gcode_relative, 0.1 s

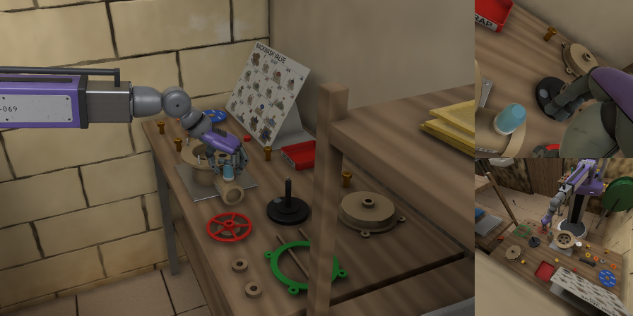R 668 -238 124, 1 1 -100, 85 -53 0, 39, tips 15 21 122, 24 74 123, 6 75 123, -8 31 78, -18 33 70. Base. Camera 170 -1062 694, 47 73 -49, 83 -56 -4

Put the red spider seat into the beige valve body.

G91 G1 X-11.4 Y-18.0 Z-9.7 A-0.1 B0.5 C0.3 S38.8
